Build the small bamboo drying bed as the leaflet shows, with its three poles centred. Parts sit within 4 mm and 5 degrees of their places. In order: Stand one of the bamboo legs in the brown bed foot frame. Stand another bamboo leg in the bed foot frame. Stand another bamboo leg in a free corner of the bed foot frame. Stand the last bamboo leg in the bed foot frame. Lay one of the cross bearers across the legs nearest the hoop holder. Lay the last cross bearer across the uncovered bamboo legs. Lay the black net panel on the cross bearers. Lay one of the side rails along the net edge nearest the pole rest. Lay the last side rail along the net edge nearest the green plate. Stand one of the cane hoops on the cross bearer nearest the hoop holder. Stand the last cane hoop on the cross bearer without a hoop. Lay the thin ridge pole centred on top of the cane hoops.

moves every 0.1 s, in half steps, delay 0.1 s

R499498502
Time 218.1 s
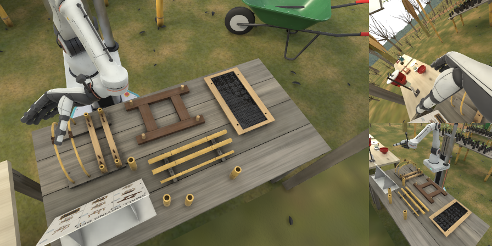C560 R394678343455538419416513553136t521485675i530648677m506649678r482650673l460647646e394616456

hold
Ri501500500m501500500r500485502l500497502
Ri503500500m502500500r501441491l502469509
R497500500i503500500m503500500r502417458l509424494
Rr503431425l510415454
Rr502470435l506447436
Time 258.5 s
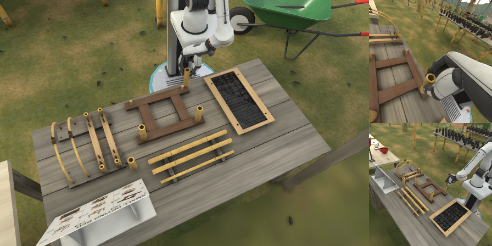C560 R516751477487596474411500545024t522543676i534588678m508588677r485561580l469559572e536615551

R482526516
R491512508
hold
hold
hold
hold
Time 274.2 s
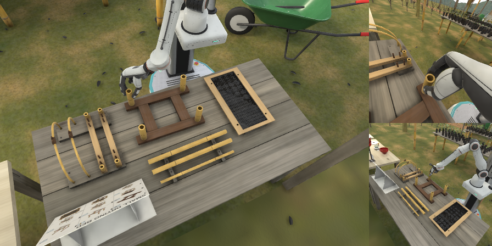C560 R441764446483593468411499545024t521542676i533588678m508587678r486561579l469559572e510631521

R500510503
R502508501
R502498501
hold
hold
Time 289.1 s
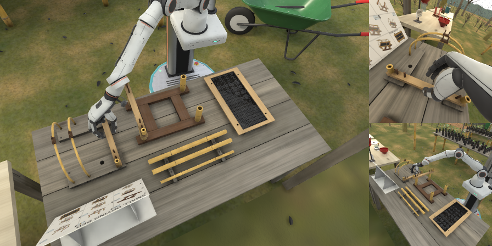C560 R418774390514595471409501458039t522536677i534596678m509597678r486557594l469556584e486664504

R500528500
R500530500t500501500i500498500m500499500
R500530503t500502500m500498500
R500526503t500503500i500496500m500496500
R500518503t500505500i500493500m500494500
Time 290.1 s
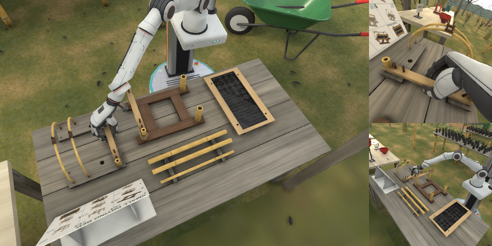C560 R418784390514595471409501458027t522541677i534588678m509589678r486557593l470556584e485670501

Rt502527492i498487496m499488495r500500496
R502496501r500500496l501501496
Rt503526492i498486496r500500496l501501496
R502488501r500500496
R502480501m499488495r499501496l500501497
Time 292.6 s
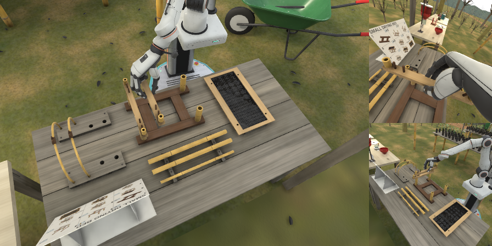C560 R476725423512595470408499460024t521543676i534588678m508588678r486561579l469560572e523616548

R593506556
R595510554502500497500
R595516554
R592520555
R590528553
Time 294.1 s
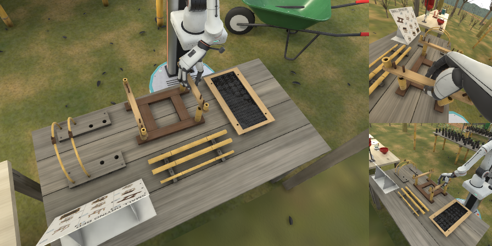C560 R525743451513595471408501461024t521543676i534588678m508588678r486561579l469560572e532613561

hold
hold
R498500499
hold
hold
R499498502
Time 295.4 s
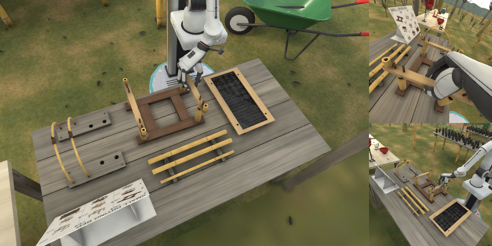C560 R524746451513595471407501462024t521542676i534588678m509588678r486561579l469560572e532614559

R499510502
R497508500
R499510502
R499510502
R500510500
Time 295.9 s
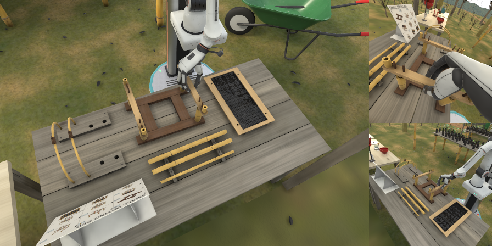C560 R524749451513595471407501462024t521542676i533588678m509588678r486561579l469560572e532614556

R499510502
R499508502
R499508502
R500510500
R500510500
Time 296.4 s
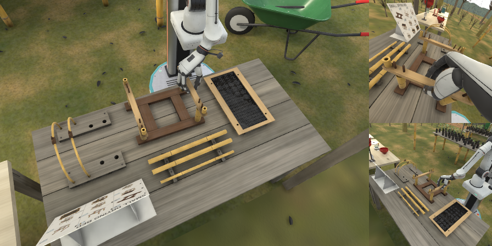C560 R524752451513595471407501462024t521542676i533588678m509588678r486561579l469560572e533615554

R499508502
R500510503
R500510503
hold
R499498502
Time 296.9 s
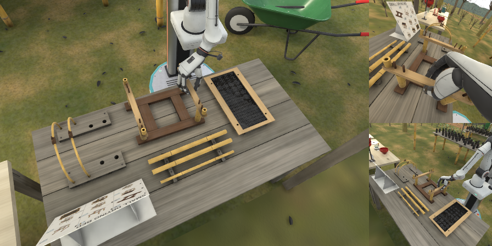C560 R524754451513595470407501462024t522543676i533588678m509588678r486561579l469560572e533615552

hold
hold
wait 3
Rt502516496i499491498m500494498
Rt500503500i500498500m500499500
R500496500t500499500i500501500m500501500
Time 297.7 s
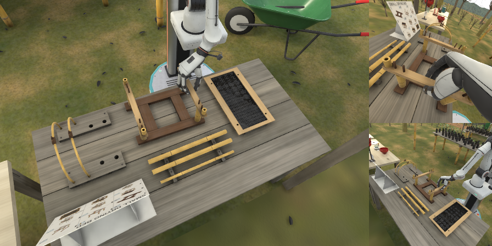C560 R524754451513595470407501462026t522542677i534588679m509589678r486561579l469560572e533615552

Rt500499500m500501500
Rt500499499i500502499m500502499
Rt500498500i500503500m500502500
Rt500495500i500508500m500506500r500498503l501498503
R499500502i500506500r500499505l500498504
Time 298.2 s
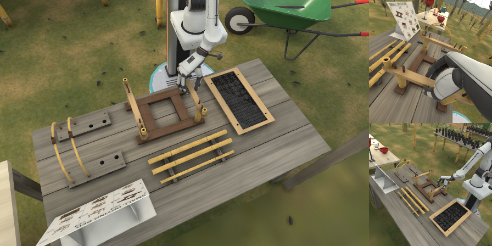C560 R524753451513595470407501462037t521537677i534595678m509594678r486560581l469559574e533615552

Rt500498500r500496506l501497508
R499496502i500501500m500502500r500498508l500499505
R499482502r500500505l500500504
R499466502500502500500r500501505l500500502
R506452502500506497500r500500503l501500502
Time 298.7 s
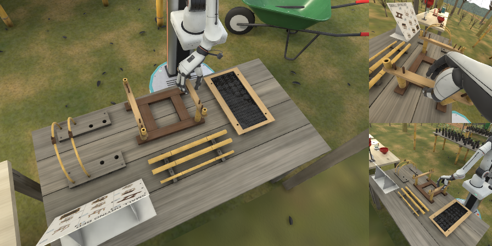C560 R524750451512595470407500463040t521536677i534597678m509597678r486558590l469557581e533614555

R516446505501508496500r500500503l501500502
R532448508506508492500r500499502l501500502
R550456511513504490500r500499502l500499502
R563470514521494489500
R570484515529484490500l501499501
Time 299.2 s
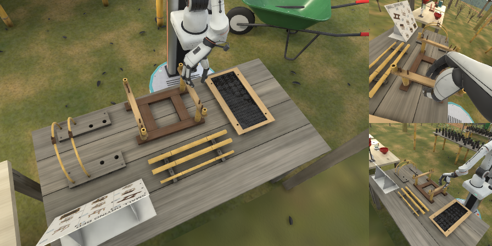C560 R535738453518596478406510467040t521536677i534597678m509597678r486557594l469556584e532613564

R565494511529474492500
R555500508524470496500
R549502508521468499500
R543504506518466499500
R539506505517466501500
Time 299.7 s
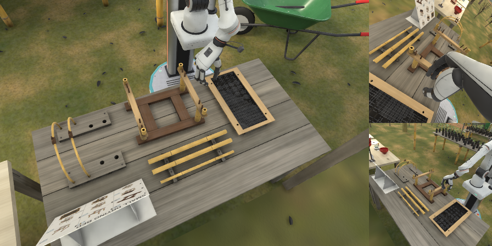C560 R551738457522597507420522444040t521536677i534597678m509597678r486557594l470556584e534614560

R539506505516466502500
R536506506513466503500
R533506506510466503500
R532504505510464503500
R531504506510464503500
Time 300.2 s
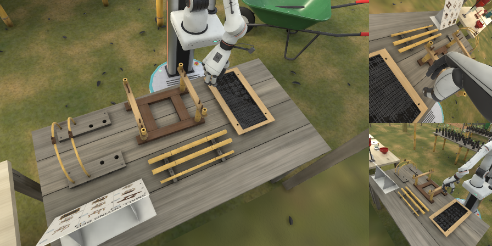C560 R560739459513596524439527426040t521536677i534597678m509597678r486557594l470556584e536615555

R529506505509466505500
R528506507508466506500
R529506505508466506500
R528504507506466505500
R527506508506466505500
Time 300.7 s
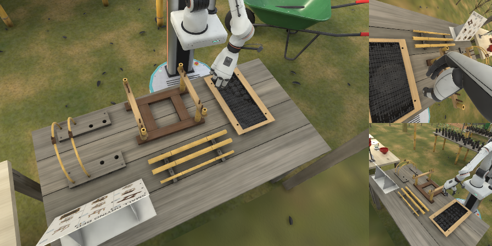C560 R568741461496594534467531411040t521536677i534597678m509597678r486557594l470556584e539616551

R525506507508466506500
R528506507508466506500
R527506508506466505500
R524508509506466505500
R524506509505466507500
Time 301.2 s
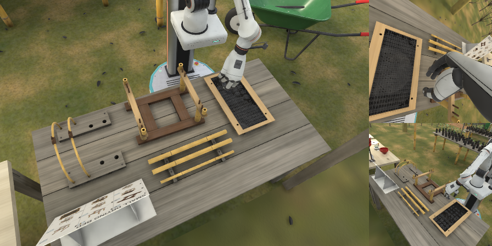C560 R575743463477590536496536407040t521536677i534597678m509597678r486557594l470556584e543617548

R524508509507466508500
R523508510507466508500
R523508510505466507500
R524508509505466507500
R523508510508466506500
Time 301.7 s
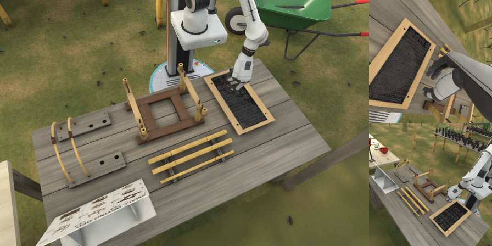C560 R580745465460586531521542412040t521536677i534597678m509597678r486557594l470556584e547618545

R523508510508466506500
R521508509505466507500
R523510510505466507500
R524508511507466508500
R523508510507466508500
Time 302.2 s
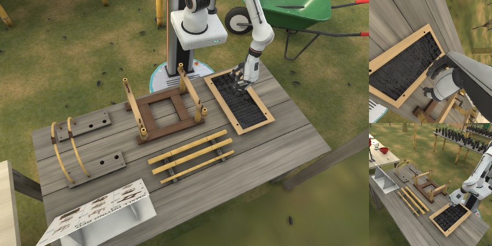C560 R587748467443580519547551428040t521536677i534597678m509597678r486557594l470556584e551620543

R521510512507466508500
R521510512507466508500
R523508510505468507500
R523508510506466505500
R524508511508466506500
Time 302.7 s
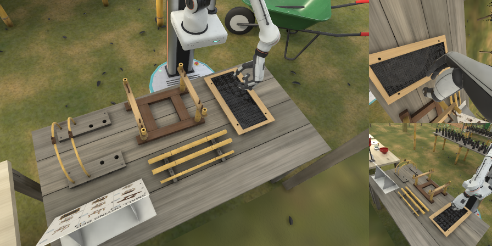C560 R593751469433575503564559450040t521536677i534597678m509597678r486557594l470556584e556622542

R524510511507466508500
R524512511507466508500
R524510511508466506500
R527510511508466506500
R527512514508466506500
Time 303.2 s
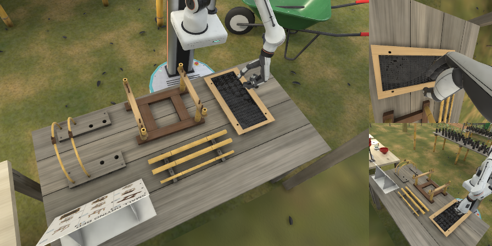C560 R600754470430570487571566475040t521536677i534597678m509597678r486557594l470556584e561624541

R527514514509466505500
R528512512509468505500
R532514515510468503500
R536516516513466503500
R539520515514466501500
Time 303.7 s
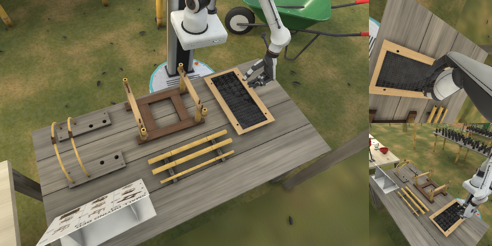C560 R609758473433568471570571505040t521536677i534597678m509597678r486557594l470556584e567628539

R545522518514468498500
R554528519518472494500
R562534518523478490500
R560538514523490487500
R551538510520502485500
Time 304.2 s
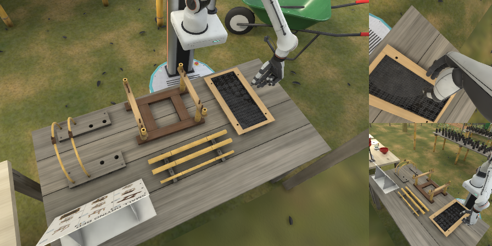C560 R626767477444577469569564534040t521536677i534597678m509597678r486557594l470556584e576635534

R533532506514508486500
R519524505509506489500
R508512503504504495500
hold
hold
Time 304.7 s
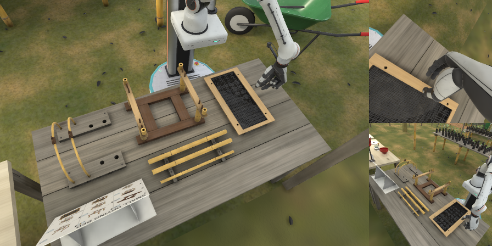C560 R632773479448582477574557535040t521536677i534597678m509597678r486557594l470556584e579640531

hold
hold
hold
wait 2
R490516500
R482536496501500498500
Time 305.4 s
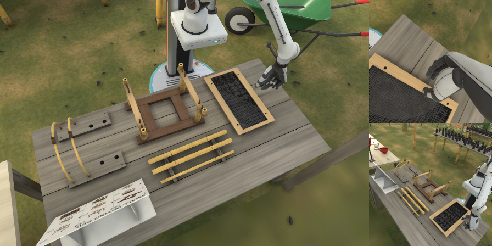C560 R631774478449583477575556535040t521536677i534597678m509597678r486557594l470556584e579640530

R478544493
R479540491
R477532494
R478520493
R476510491
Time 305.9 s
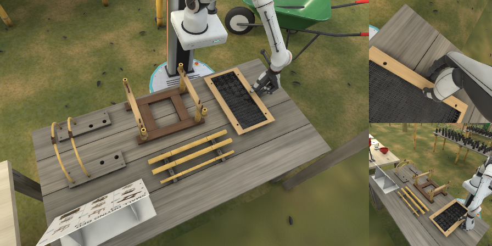C560 R625785476449583478575556535040t521536677i534597678m509597678r486557594l470556584e579643526

R475504490
R476500491
R479498491t500501500i500499500m500499500
R483496492t500505499i500497499m500497499r500500499l500500499
R488496496t501508499i500495499m499496499r500500496l500500497
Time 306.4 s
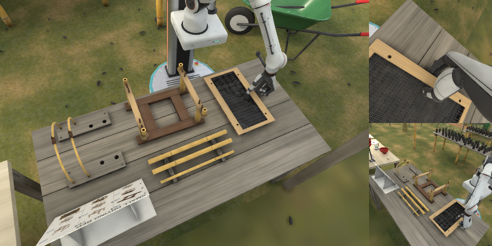C560 R620786474449583477575556535038t521537677i534596678m509596678r486557594l470556584e577642525

R493498499t501509498m499496499l501500496
Rt500498501i500500501m500501501r500500501l500500501
hold
Rt499500501i500501500m500496500l500500503
Rt500504500
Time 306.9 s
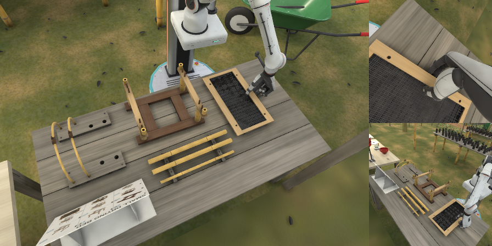C560 R619786473449583477575556535034t521540677i534595679m509594678r486557594l470556584e576642525

Rt500505500m500495500
Rt500504500m500496500
Rt500504500m500501500
Rt500504500
Rt500504499i500498500m500497499
Rt501512496i499492498m500490497r500501497l500500497
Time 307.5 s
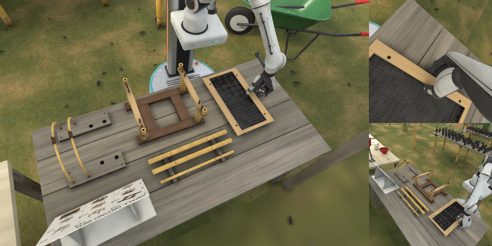C560 R619786473449583477575556535025t522547677i534595678m509591678r486557594l470556584e576642525

Rt502521493i498487497m499486495r500500496l501501496
Rt502523492i498488497m499488495r500500496
Rt502523492m499489495r500500496l501501496
Ri499489497m500489496r500500496
Rr500500496l501501497
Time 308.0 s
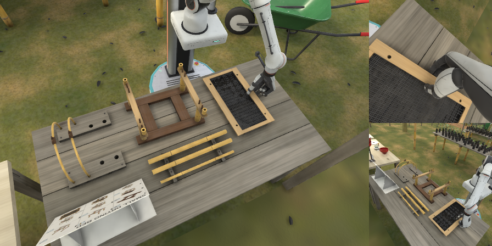C560 R619785473448582477575557535018t521550675i533592677m509585677r486557587l470557578e577642525

Rr500501496l500501497
hold
R499498502501500498500r499501496l500501497
R500498500499500502500
R502498501496500505500r499501497l500501497
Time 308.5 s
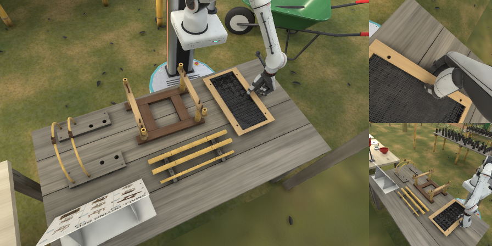C560 R619785473447581476574558534016t521551675i534591677m509585677r486558582l470558574e577642525

R502498501495500506500
R500498503497500508500t503520493r500502498
R500498503497500510500
R500498503494498511500
R503498502494498511500i499491498m499490495r499502499
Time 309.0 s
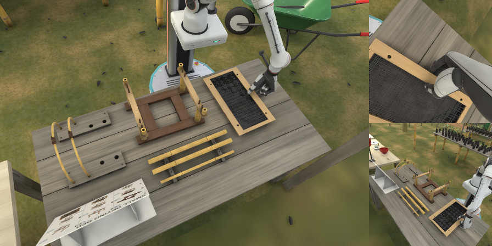C560 R619785473439574472567567532012t521553675i533589676m509584677r486560580l469559572e581645526

R502496504494500513500
R502496504493500515500
R503496502490500515500
R503494502489500517500
R503492502489500520500t502517494m500490496
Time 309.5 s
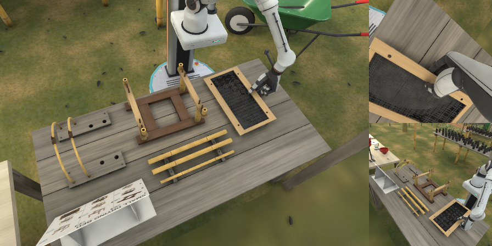C560 R620784474428562468556579526007t522556674i533585676m508583676r485561579l469559572e587649528

R505490504487500523500
R503490502486498527500t501515495m500488495
R503486505485498532500
R503484505484500533500
R505482504482500532500
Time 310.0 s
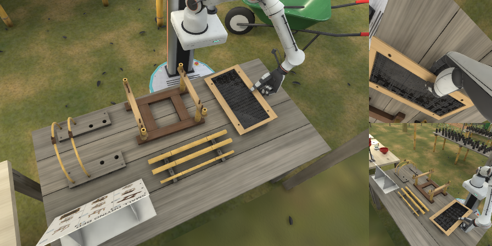C560 R620779474415536462533593516004t522558674i533583675m510582676r485561579l469559572e597660531

R503484502483500535500
R502484504483500535500t501516495i500497500m498489496
R500484503483500535500
R500482503484498533500
R499480502485498532500t501519493i499496499m500488496
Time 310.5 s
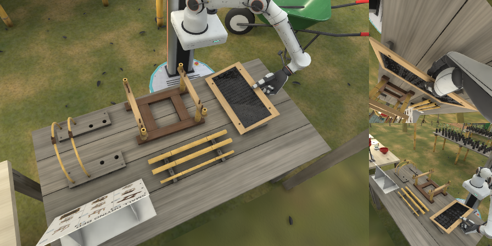C560 R621773474409503458502600502003t522557675i533583676m508580676r485561579l469559572e606676533

R499474502485500532500
R499468502485500529500
R496464502486500527500
R496464502487500526500t500521492i500494498m499491496
R496464502490500523500
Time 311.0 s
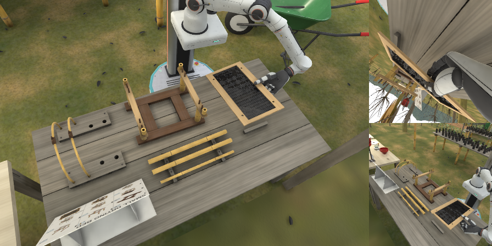C560 R621762474412474460476596489004t523556675i533583676m509578676r485561579l469559572e610688535

R496468502492500517500
R497474500494500511500
R497484500497500508500
hold
R496496502t499521492
